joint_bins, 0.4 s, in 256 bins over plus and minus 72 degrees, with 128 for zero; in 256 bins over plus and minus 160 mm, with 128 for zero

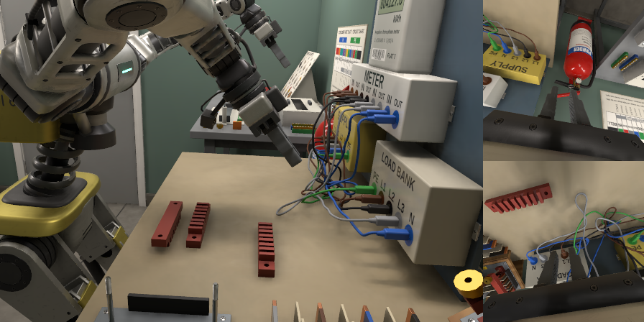R joints 128 47 -119 136 68 -73 96, 426 -171 145, 63 -5 -78, 8 100 0, 21. L joints 135 73 -109 112 89 -75 35, 482 327 266, 64 -5 -77, 8 100 0, 22. Torso joints 356. Base. Camera 306 -764 334, 5 95 -32, 100 -4 4

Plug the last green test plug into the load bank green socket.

146 120 146 119 163 118 119 48 128 128 128 128 128 128 128 50 128 128 128 128
